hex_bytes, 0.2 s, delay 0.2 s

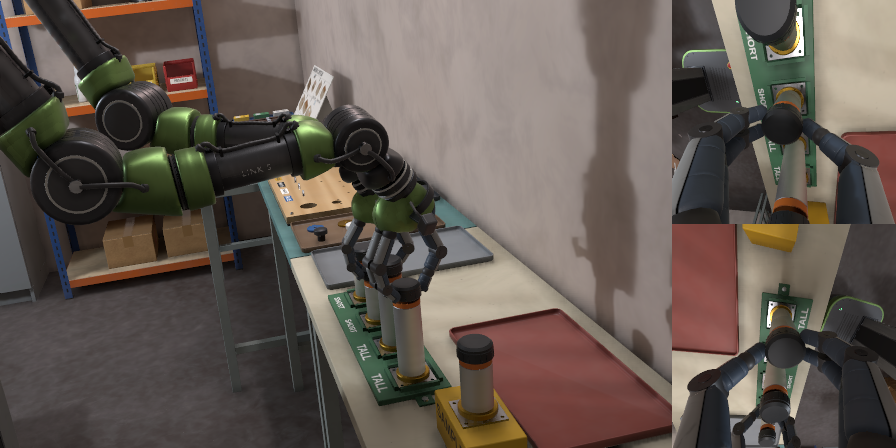R 55 440 967, -5 100 -2, -91 -5 -42, 35, tips 0 -27 144, 12 26 146, -12 26 146. L 16 491 1158, -13 99 1, 99 13 -2, 36, tips 0 26 145, 12 -26 146, -12 -27 146. Base. Camera 1439, -3 33 94, 99 10 0

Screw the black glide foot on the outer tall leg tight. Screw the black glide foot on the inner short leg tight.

80280C8007FF82656CB7D80079780E80086880E80085A80D8077F98008047A6570B6480085080E8007BF80D8007C080D800800800
